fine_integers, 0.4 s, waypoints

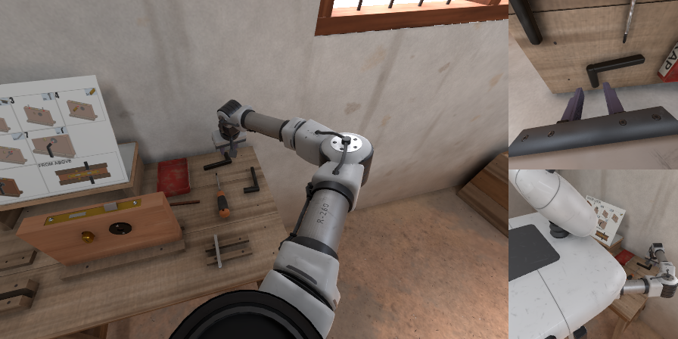R 901 37 68, 36 12 -93, -32 95 -1, 36. Base. Camera 250 -7 639, 68 -6 -73, -9 -100 0
90120,3679,6793,-4504,27220,805,3585,0,0,0

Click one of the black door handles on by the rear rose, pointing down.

91763,4431,1686,-4310,27193,748,3585,-9,13,-1
